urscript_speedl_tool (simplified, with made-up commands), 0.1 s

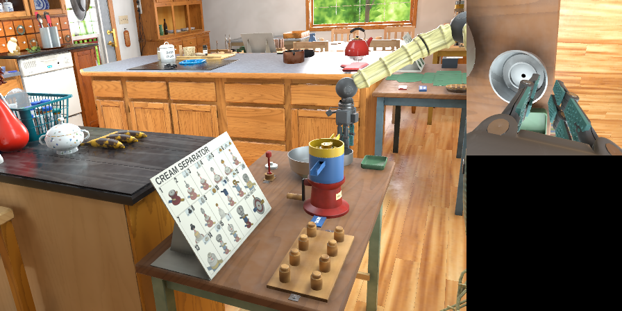R 437 594 1731, 0 100 -1, 66 1 75, 28. Base. Camera 668, -2 34 94, 100 7 0

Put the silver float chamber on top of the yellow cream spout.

speedl(in_tool([0.006, -0.002, 0.040, 0.00, 0.00, 0.00]), a=5)
rq_move(191)
set_base([0.000, 0.000, 0.00])
